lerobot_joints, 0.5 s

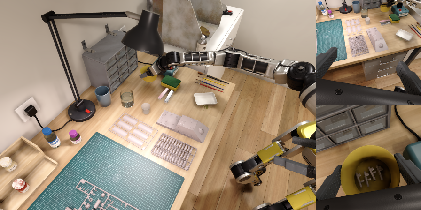R joints 59 61 -48 63 -145 65 53, 570 -635 83, 45 -56 -69, -78 -62 -1, 92. L joints 76 47 -33 136 -90 75 13, 349 55 321, 43 -75 -50, -90 -38 -21, 110. Torso joints 272. Camera 765 215 819, -19 -62 -76, -96 28 1
{"right_j1.pos": 59.1, "right_j2.pos": 61.0, "right_j3.pos": -48.0, "right_j4.pos": 62.7, "right_j5.pos": -144.6, "right_j6.pos": 64.9, "right_j7.pos": 53.3, "right_grip.pos": 84, "left_j1.pos": 76.0, "left_j2.pos": 47.1, "left_j3.pos": -33.5, "left_j4.pos": 135.7, "left_j5.pos": -90.2, "left_j6.pos": 74.8, "left_j7.pos": 13.0, "left_grip.pos": 100, "t1.pos": 271.6}

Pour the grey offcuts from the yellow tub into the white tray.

{"right_j1.pos": 52.5, "right_j2.pos": 71.0, "right_j3.pos": -46.4, "right_j4.pos": 93.3, "right_j5.pos": -144.4, "right_j6.pos": 88.4, "right_j7.pos": 77.7, "right_grip.pos": 80, "left_j1.pos": 76.0, "left_j2.pos": 47.1, "left_j3.pos": -33.5, "left_j4.pos": 135.7, "left_j5.pos": -90.2, "left_j6.pos": 74.8, "left_j7.pos": 13.0, "left_grip.pos": 100, "t1.pos": 271.6}
